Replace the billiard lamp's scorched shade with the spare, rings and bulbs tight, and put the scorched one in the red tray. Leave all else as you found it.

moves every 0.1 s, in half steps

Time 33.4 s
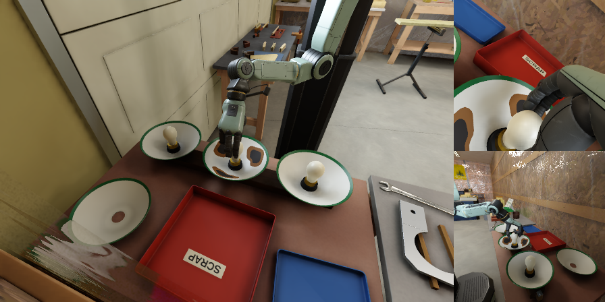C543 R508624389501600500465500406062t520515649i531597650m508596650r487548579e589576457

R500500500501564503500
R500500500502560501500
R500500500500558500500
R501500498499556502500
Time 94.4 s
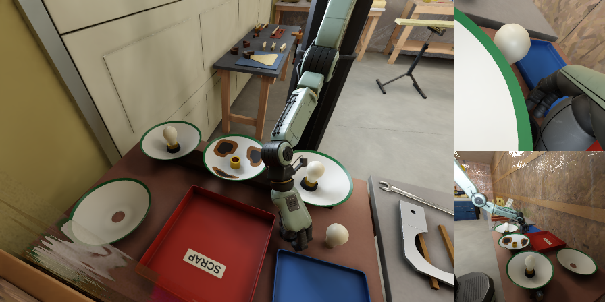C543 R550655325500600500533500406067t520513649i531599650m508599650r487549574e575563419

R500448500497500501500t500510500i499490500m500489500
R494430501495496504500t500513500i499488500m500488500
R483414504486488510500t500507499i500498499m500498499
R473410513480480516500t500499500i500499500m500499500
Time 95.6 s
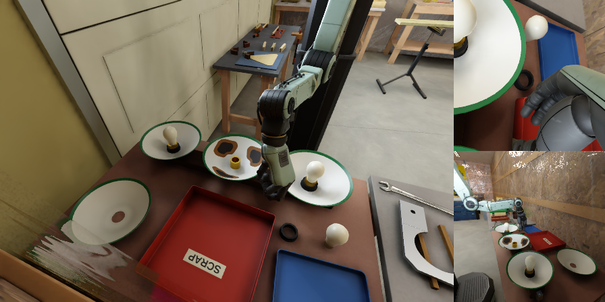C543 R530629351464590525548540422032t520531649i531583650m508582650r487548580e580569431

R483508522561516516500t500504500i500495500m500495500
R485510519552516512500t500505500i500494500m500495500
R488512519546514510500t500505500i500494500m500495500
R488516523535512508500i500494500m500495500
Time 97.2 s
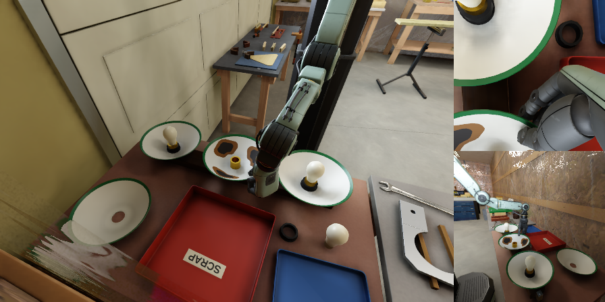C543 R523637364463565567532576444000t521547648i535561649m508563649r487548576e573558413

Ri493483492r500500497
R500498500502500501500i490485493m498483491r500500497
R501494498510500506500i492483492r500501497
R499488497518500509500
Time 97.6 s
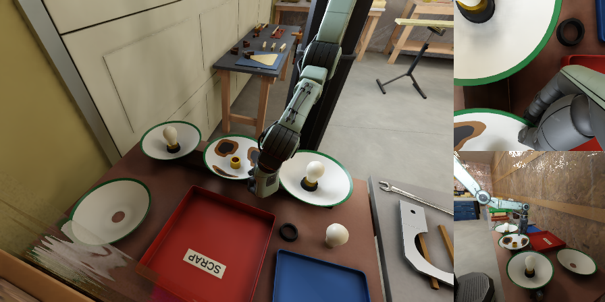C543 R522636364461560570529580447000t519548648i526563650m505563649r487549571e573558412

R502478497516500508500i499481491m501483490r500501497
R502466497510500506500
R502454497t503536482i502480491m500485491r500501497
R504444493502498501500
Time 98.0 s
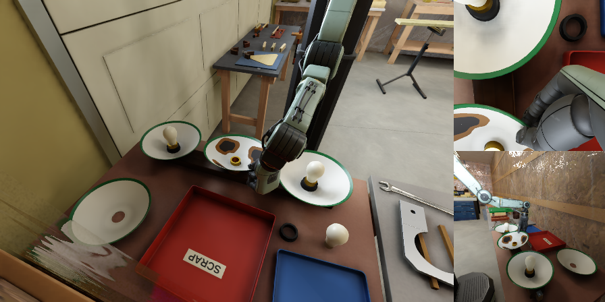C543 R522629365459555573527584453000t522546649i530562649m506561648r487550568e573556409

R502438482502490501500t501537481i500482492r500502499
R499438471500476500500i494487494
R491446454498454499500
R483458449500436500500t501538481i497483492
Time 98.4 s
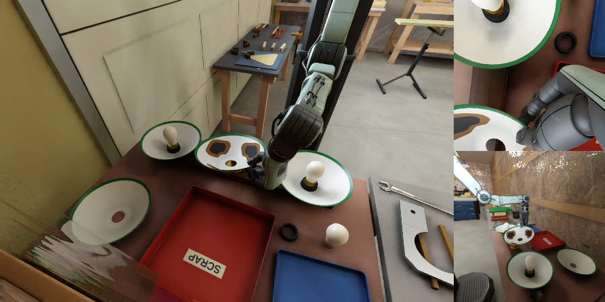C543 R520617357442556558539583460000t521546649i530563650m503561648r487552568e575557410

R478464445501428498500
R478472445501424498500t500537482
R476478444499424497500
R475482446501426498500
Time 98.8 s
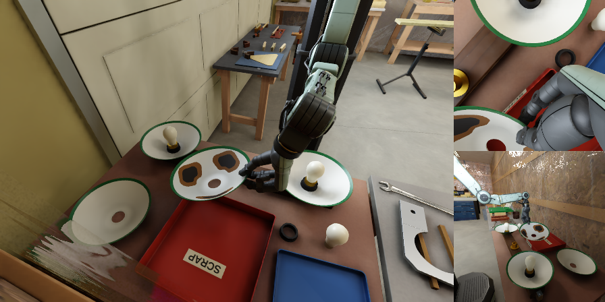C543 R514612343421559517558581487000t521546649i530562649m503561648r487552568e577558409

R471484446501426498500t499537482
R471482446501424498500
R470484450500428500500t498538481m503485491
R473484454500438500500
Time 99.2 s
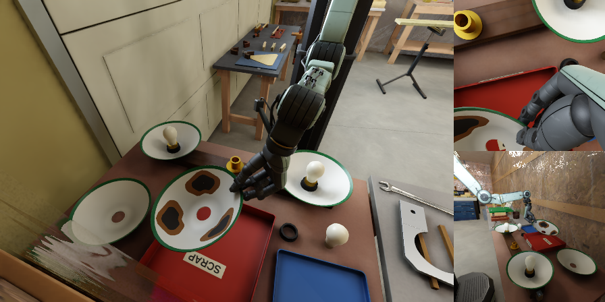C543 R507609329426561474558579520000t521546649i530562649m506562649r487552568e574557409

R481488467502454501500
R489492481501472503500i497484493
R495496492499486502500m499484491
hold
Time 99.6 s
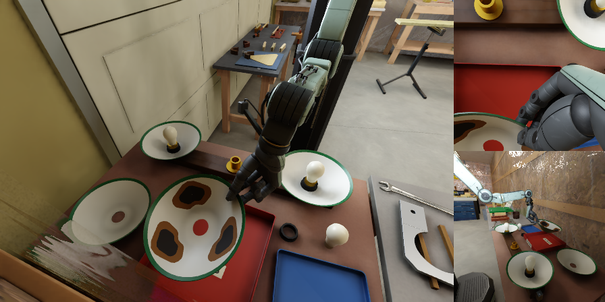C543 R505608325433562460554578532000t518546648i533561649m504563649r487552568e572555408

R502496501498500503500i494487494m500483490
Ri494487494m503482489
hold
R500504500t501537482i496485493e503508502
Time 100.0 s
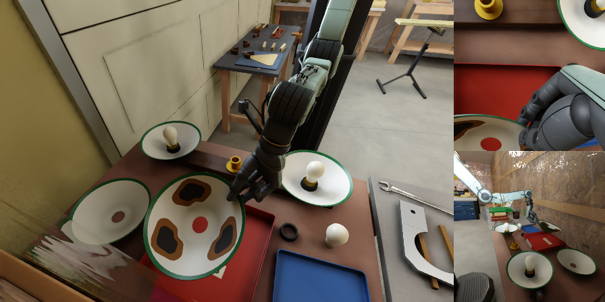C543 R505608325432562460553579531000t517546648i531561649m509564649r487552568e572555408

R500516500498500503500m498481489e502520501
R502528501t502537482m497482490e503534502
R502538501e503540502
R502544501e502540501
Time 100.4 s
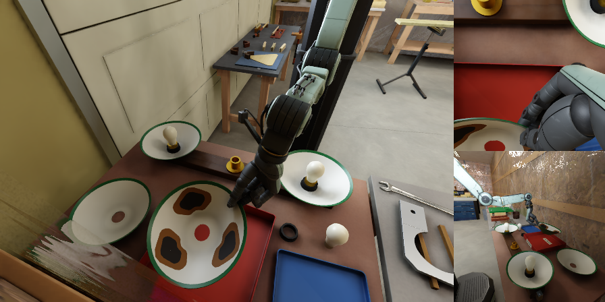C543 R505616325432562460553579531000t515546648i528561649m511564649r487552568e572560408

R502540501498500503500t505537482m495483491e502540501
R500536500e502540501
R500532500e502540501
R501532503t507537482m498481489e502540501
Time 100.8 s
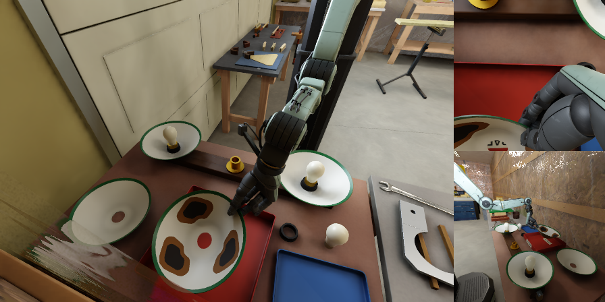C543 R505624325432561460553579531000t514547648i528562649m508564649r487552568e572569408

R501532503e502538501
R502530501e502536501
R502528501e500536500
R502530501e500536500
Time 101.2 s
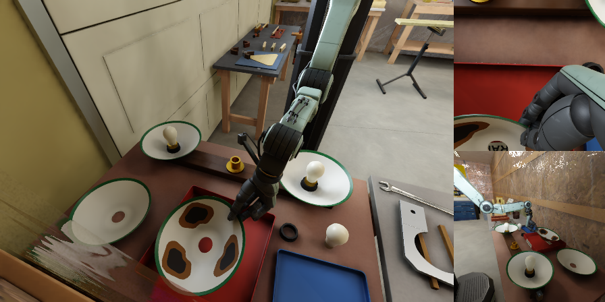C543 R505632325432561460553579531000t514546648i528562649m507564649r487552568e572576409

R500530500e500536500
R500528500e500536500
R502530501e502538501
R502532501t509537482m499480489e502538501
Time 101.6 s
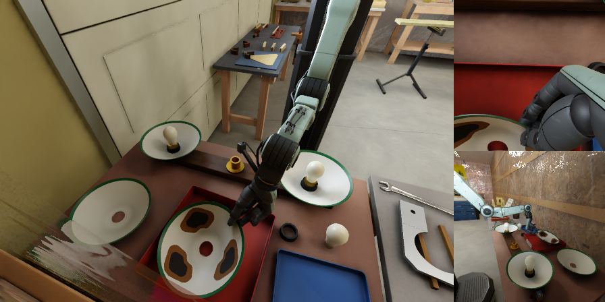C543 R505639325432561460553579531000t515547648i528562649m507564649r487552568e572584408

R502532501e502538501
R502532501e500538500
R502534501e500538500
R499528502e498536499
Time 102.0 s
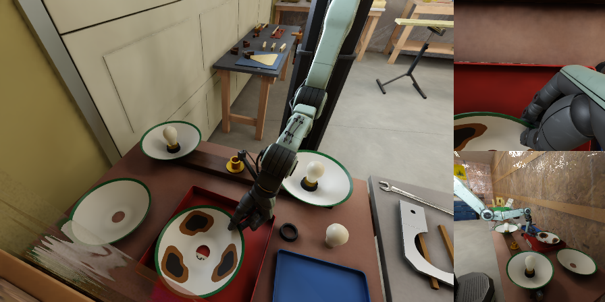C543 R505647325431561460552580531000t515547648i528562649m508563649r487552568e572592409

R499516502e497528498
R500504500500500500500e498512496
Re498502496
hold
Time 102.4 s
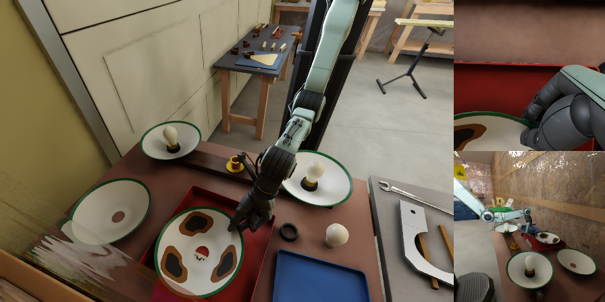C543 R505648324431561460552580531000t515547648i528562649m508563649r487552568e572595409

hold
hold
R501500503501500498500t505521492i500491497m499489494
R501500503501498498500t500502500i500499500m500499500
Rt500499500i499500500m500501500
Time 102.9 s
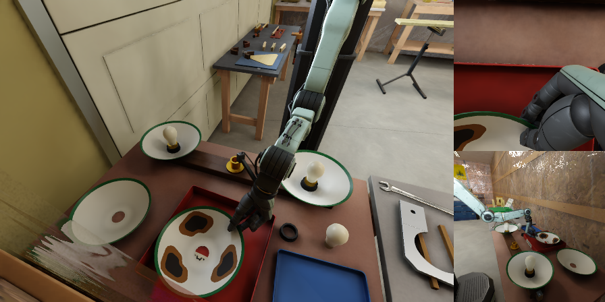C543 R505648325432561460553579532000t515546648i528563650m507564649r487552568e572595409

Ri499501500
Rt500500499m500500499
Rt500500499i500501499m500501499
Rt500496499i499504499m500504499
Rt502492500i501511499m500509500r500498505
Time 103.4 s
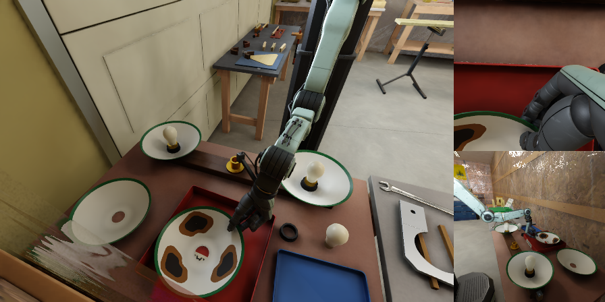C543 R505648325432561460553579532005t515543647i527567649m508568648r487552568e572595409

R503498502t503490501i502513500m500511501r500499506
R511492505499502502500t503493501i503509501r500499506
R518484509t502498501i502502501m500502501r500499506
R525478513t502497500i501503500m500503500r500498505
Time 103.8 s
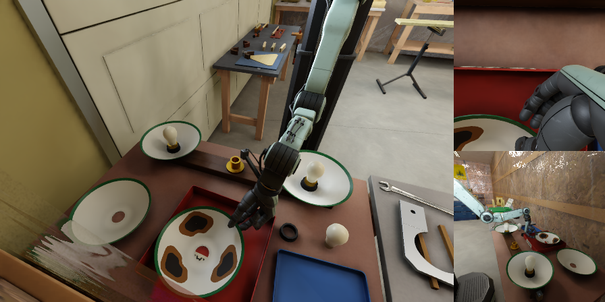C543 R508645326432561460552579531023t518535649i530577650m508577650r487549576e574597410

R526472519501500498500t501494500i501506500m501506500r500499504
R518460521502498489500
R497450519502498478500r500500501
R460444515505498466500
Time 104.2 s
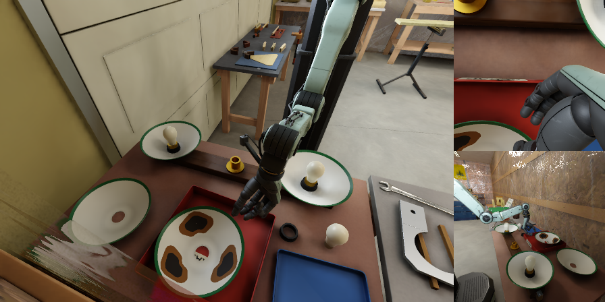C543 R510636331440569460561572533035t519529648i531583650m509583650r487549579e573597411

R430444510507498459500
R419452508504500464500
R422462507502502475500
R426466507503502481500
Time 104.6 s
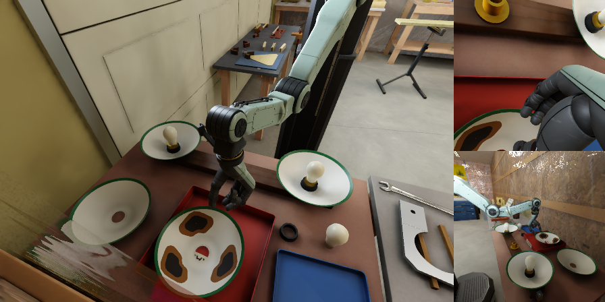C543 R494627332458582462576555535035t519529648i531583650m509583650r487549579e554582404

R427464510504504486500
R425462514504504491500
R423460517504504493500
R416450527504504498500
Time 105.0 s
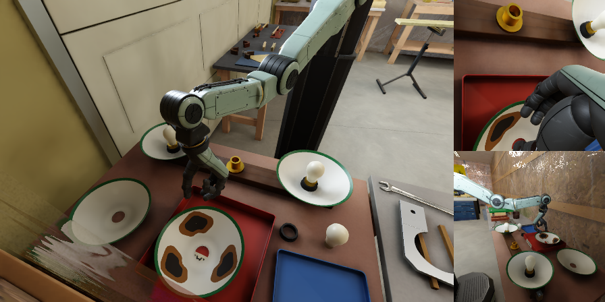C543 R477618336463586466581548534035t519529648i531583650m509583650r487549579e539562400

R414438538504506505500
R415432543502506511500
R419430545501508520500
R420434544499508528500
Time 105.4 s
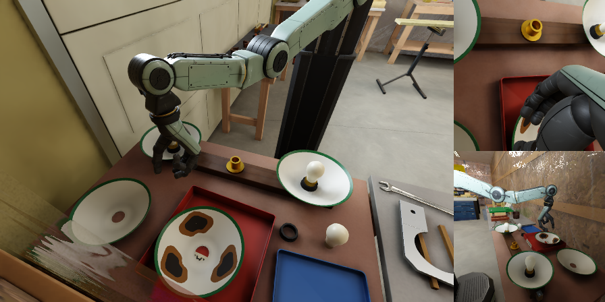C543 R458603346452582469577556530035t519529648i531583650m509583650r487549579e529551403

R422438540497510534500
R429448533498510537500
R441460526498508532500
R460472517499506523500
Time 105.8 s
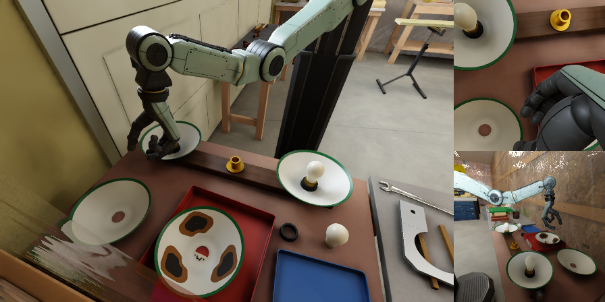C543 R442592353432568471563574525035t519529648i531583650m509583650r487549579e528555407

R476482511500504514500
R491494503500502507500
hold
hold
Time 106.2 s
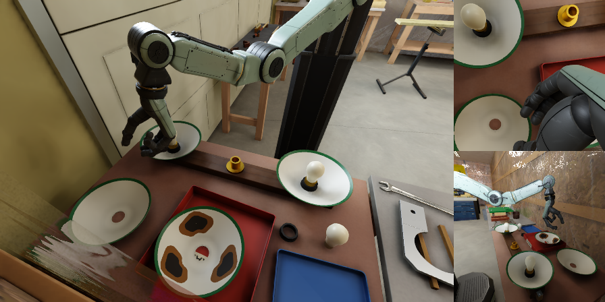C543 R440590354429565472560576524035t519529648i531583650m509583650r487549579e529556407

hold
hold
R500506500e500510500
R500518500e500520500
R500530500e502530501
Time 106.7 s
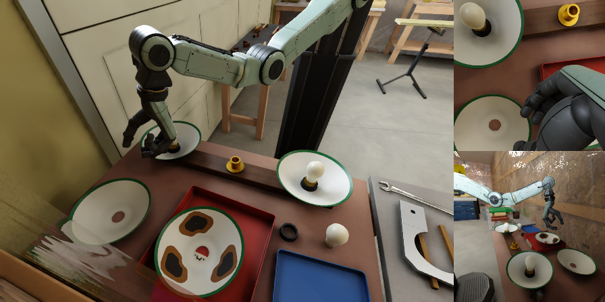C543 R440592354429565472560576524035t519529648i531583650m509583650r487549579e529559407

R500538500e502540501
R500548500e502548501
R500556500e503550502
R500550500e502548501
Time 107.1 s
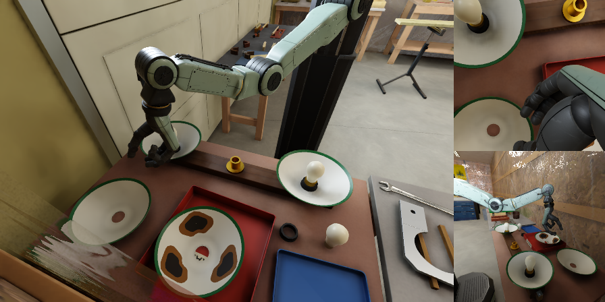C543 R440603354429565472560576524035t519529648i531583650m509583650r487549579e529568407

R500544500e502546501
R500540500e500544500
R500544500e502546501
R500542500e502544501
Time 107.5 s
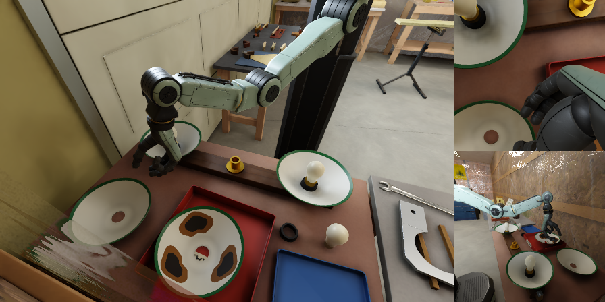C543 R440613354429564472560576524035t519529648i531583650m509583650r487549579e529578407

R500542500e500544500
R500542500e500544500
R500544500e502546501
R500542500e502546501
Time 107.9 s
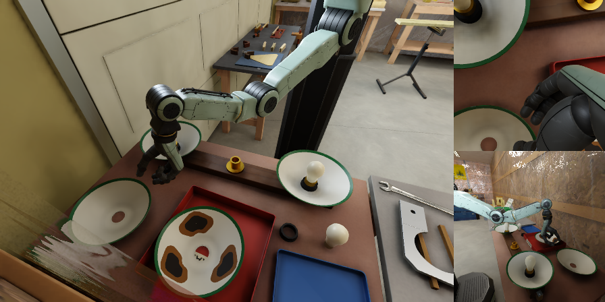C543 R440623354429565472560576524035t519529648i531583650m509583650r487549579e529588407

R500544500e502546501
R500544500e502546501
R501540498e500544500
R501532498e498540499
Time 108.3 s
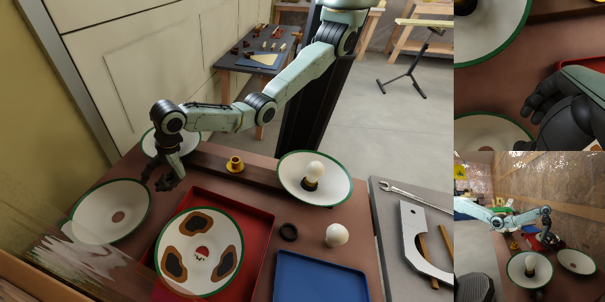C543 R440633354429565472560576524035t519529648i531583650m509583650r487549579e529598407

R500520500e502528501
R502508501
hold
hold
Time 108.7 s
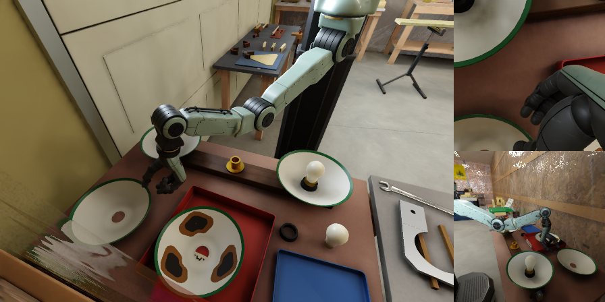C543 R440635354429565472560576524035t519529648i531583650m509583650r487549579e529601407

hold
R497514501t500501500i500499500m500499500
R494526498t500505500i500495500m500496500
R488540497m500495500
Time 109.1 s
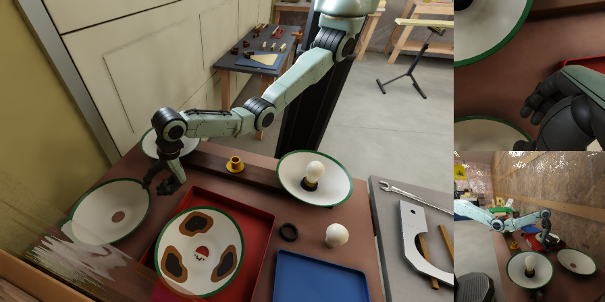C543 R439638354429565472560576524032t519530648i531582650m509582650r487549579e529602407

R481546493497500501500i500495500m500495500
R477542492t500503500i500495500m500495500
R477532492t500503500i500495500m500495500
R479520491t500503500i500494500m500495500
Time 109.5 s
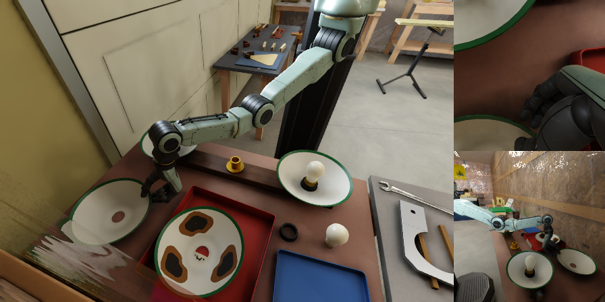C543 R434647352429564472560577523021t519535648i531575650m509575650r487549579e527597407

R484514492t500503500i500494500m500495500
Rt500504500i500494500m500495500
Rt500504500i500494500m500495500
R500500500t500504500i500494500m500495500
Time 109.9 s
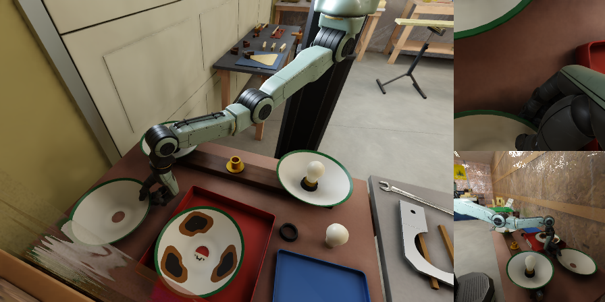C543 R432649351429564472560577523010t519539648i531568650m509569650r487549579e525593406

Rt500504500i500494500m500495500
Rt500504500m500495500
Rt500504500m500496500
Rt500504500
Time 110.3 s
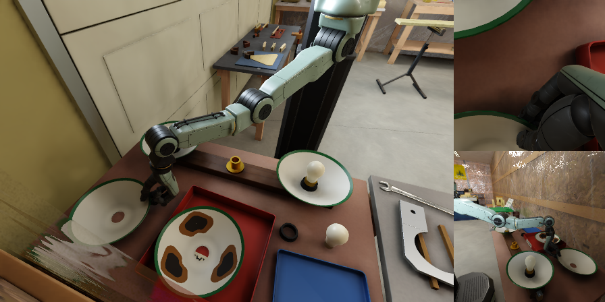C543 R432649351429564472560577523000t520544649i531563651m509563650r487549579e525593406

Rt500501500i499498499
Rt501513495i498491496m499493496r500500499
Rt503527489i496485494m498486492r500500496
Rt505536482i495481491m497482489
Rr500500496
Rt505535483i496480491m497482490r500500497
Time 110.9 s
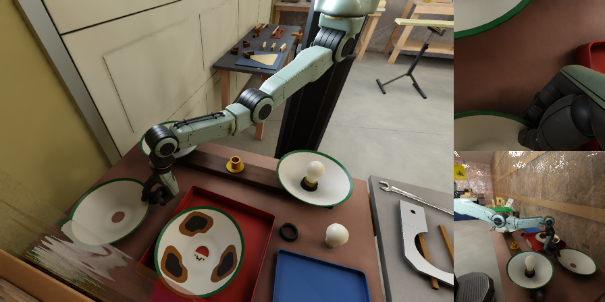C543 R432649351429564472560577523000t519547648i527561650m510562649r487549575e525593406

Rr500500497
Rr500501497
hold
R500494500r500501497
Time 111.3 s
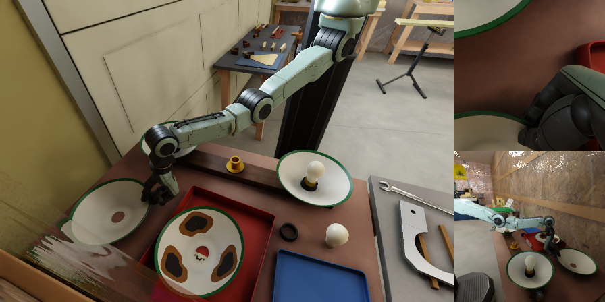C543 R432649351429564472560576523000t519547648i528561650m509561650r487550571e525592406

R500488500e500492500
R500480500r500501497e500482500
R502472501e502476501
R502466501e502472501
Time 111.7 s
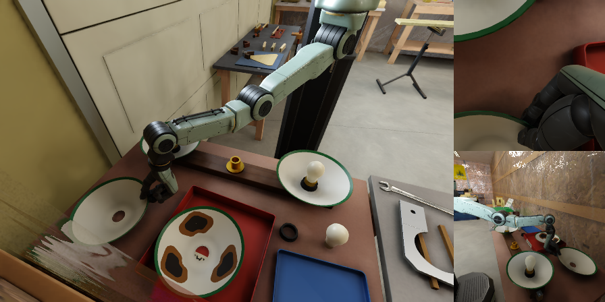C543 R432645351429565472560576523000t519546648i528561650m509561649r487551568e525589406

R500460500e502466501
R500454500e500464500
R500446500e503464499
R500448500e503466499
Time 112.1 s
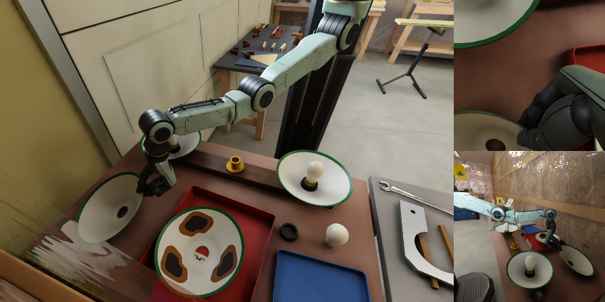C543 R432636351429565472561576523000t519544649i527560650m509561650r487551568e525580406

R500458500500500504500t504538482i498482492r499501499e503470499
R502460501e504470500
R500454500i497483493e502466501
R500450500i495488494m497482489e502462501
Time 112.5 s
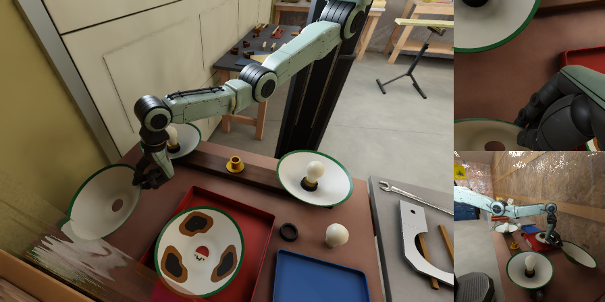C543 R432626351429565472560576524000t519544649i533558649m509562650r486552567e525570406

R502452501e502464501
R500454500e502464501
R501454498e502462501
R501454498i495486494e502464501
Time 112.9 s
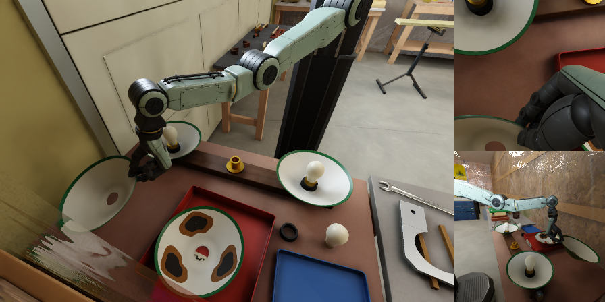C543 R432616351429565472560576524000t519545648i532560650m508562650r486552567e525560406

R500452500e502464501
R500452500e502464501
R500452500e502464501
R502452501498500503500e502464501
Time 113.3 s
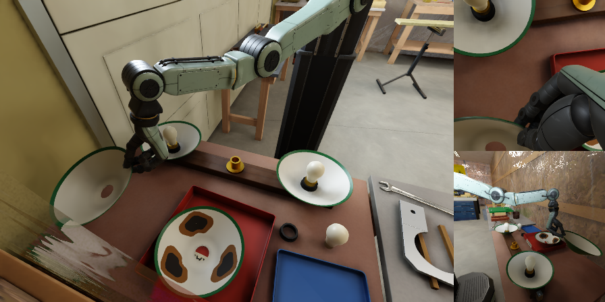C543 R432606351429565472560576524000t519545648i533559650m508562650r486552567e525550406

R500456500e502466501
R500456500t505538481e502464501
R502454501e502464501
R500450500e502462501
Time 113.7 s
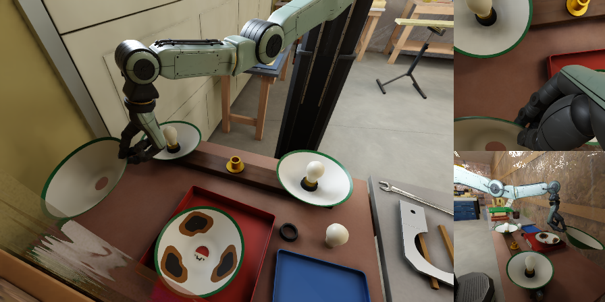C543 R432596351429565472560576524000t519545648i533559650m508562650r486552567e525540406

R501452498e502462501
R501452498e502462501
R502452501e502464501
R502452501e502464501
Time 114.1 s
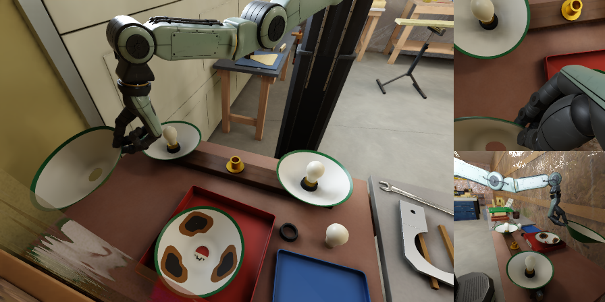C543 R432586351429565472560576524000t519545648i533559650m508562650r486552567e525530406

R500454500e502462501
R500452500e502462501
R500452500e502464501
R502454501e502464501
